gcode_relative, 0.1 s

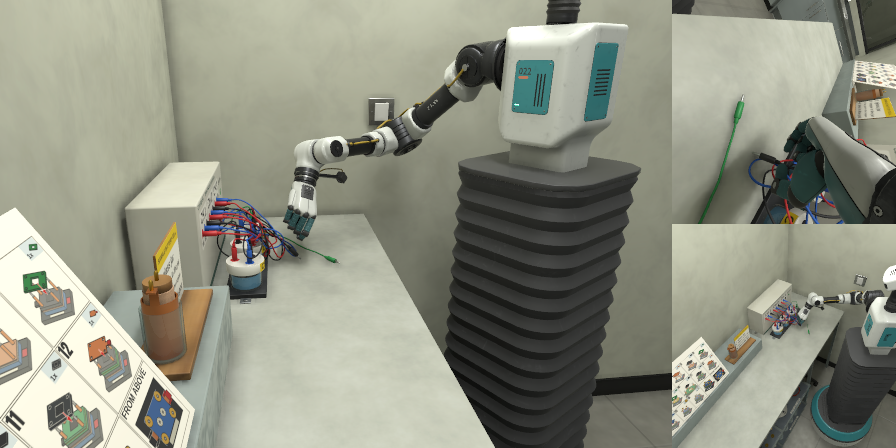R 416 -414 67, 31 -26 -91, 36 92 -13, 10, tips 18 30 106, 18 65 108, 7 44 74, -10 40 66, -22 39 60. Base. Camera 1038 607 512, -56 -76 -33, -80 59 0

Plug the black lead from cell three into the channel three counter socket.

G91 G1 X-1.8 Y1.1 Z-9.0 A0.0 B0.0 C0.0 S9.9
